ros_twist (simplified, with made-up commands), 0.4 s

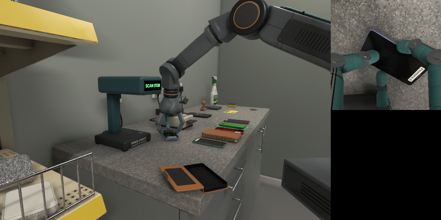R 530 465 30, 18 3 -98, -97 -13 -19, 41, tips 0 -20 142, 32 8 146, -31 9 146. Camera -279 528 248, 99 -6 -16, -6 -100 0

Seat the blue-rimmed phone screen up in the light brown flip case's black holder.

twist: {linear: {x: -0.126, y: -0.110, z: 0.068}, angular: {x: -0.01, y: 0.01, z: -1.30}}
gripper: {position: 0.026}
thumb: {thumb_x: 0.000, thumb_y: 0.000, thumb_z: 0.000}
index: {index_x: 0.000, index_y: 0.000, index_z: 0.000}
middle: {middle_x: 0.000, middle_y: 0.000, middle_z: 0.000}
